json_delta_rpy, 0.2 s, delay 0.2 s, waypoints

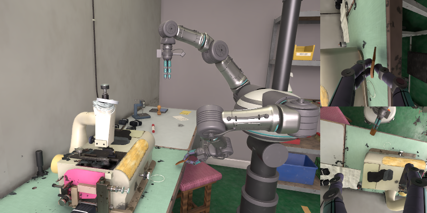R 377 -106 393, 0 0 -100, 0 100 0, 83, tips 0 -50 96, 8 49 97, -8 49 97. L 281 -87 44, 73 -44 -53, -45 27 -85, 2, tips 0 7 98, 8 -7 99, -8 -6 98. Camera 425 767 466, -3 -97 -22, -100 2 2

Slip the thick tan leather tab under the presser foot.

{"right": {"position": {"x": 0.0, "y": 0.2, "z": -0.1}}, "left": {"position": {"x": 25.4, "y": 54.5, "z": 64.2}, "rotation": {"roll": -1.0, "pitch": -1.8, "yaw": 6.3}, "grip": 0.00, "thumb": {"thumb_x": 0.0, "thumb_y": -9.9, "thumb_z": -4.1}, "index": {"index_x": 0.0, "index_y": 10.5, "index_z": -3.3}, "middle": {"middle_x": 0.0, "middle_y": 9.0, "middle_z": -3.1}}}
